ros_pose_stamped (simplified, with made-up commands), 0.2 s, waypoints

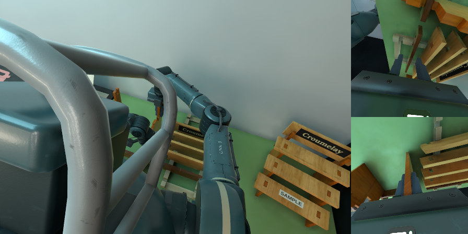R 548 -21 164, -14 2 -99, -18 -98 1, 12. L 334 -79 127, -8 -44 -89, 98 -18 0, 34. Base. Camera -22 -118 859, 63 2 -78, 15 -98 9
right_pose: {position: {x: 0.5475, y: -0.0212, z: 0.1639}, orientation: {x: -0.993, y: 0.090, z: 0.071, w: 0.004}}
right_gripper: {position: 0.0120}
left_pose: {position: {x: 0.3337, y: -0.0793, z: 0.1270}, orientation: {x: 0.748, y: 0.622, z: -0.179, w: 0.148}}
left_gripper: {position: 0.0344}
base: {forward: 0.0000, left: 0.0000, turn_left: 0.000}

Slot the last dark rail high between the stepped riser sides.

right_pose: {position: {x: 0.5477, y: -0.0212, z: 0.1630}, orientation: {x: -0.993, y: 0.090, z: 0.071, w: 0.006}}
right_gripper: {position: 0.0109}
left_pose: {position: {x: 0.3328, y: -0.1315, z: 0.1010}, orientation: {x: 0.747, y: 0.622, z: -0.179, w: 0.151}}
base: {forward: -0.0001, left: 0.0002, turn_left: 0.000}
